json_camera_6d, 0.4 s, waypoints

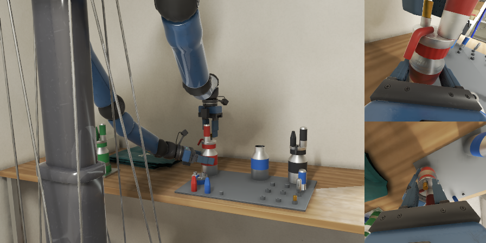R 123 53 1618, 3 99 16, 75 9 -66, 36. L 118 161 1618, 97 21 14, 11 16 -98, 71. Base. Camera 1338, -3 -99 -16
{"right": {"position": [0.123, 0.053, 1.618], "rotation": [0.665, -0.140, 0.733, 0.746, 0.085, -0.661], "gripper": 0.036}, "left": {"position": [0.118, 0.161, 1.618], "rotation": [0.228, -0.965, -0.127, 0.111, 0.156, -0.982], "gripper": 0.071}, "base": [0.000, 0.000, 0.000]}

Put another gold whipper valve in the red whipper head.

{"right": {"position": [0.132, -0.022, 1.580], "rotation": [0.721, -0.231, 0.653, 0.690, 0.163, -0.705], "gripper": 0.036}, "left": {"position": [0.118, 0.161, 1.618], "rotation": [0.230, -0.965, -0.129, 0.111, 0.157, -0.981], "gripper": 0.060}, "base": [0.000, 0.000, 0.000]}
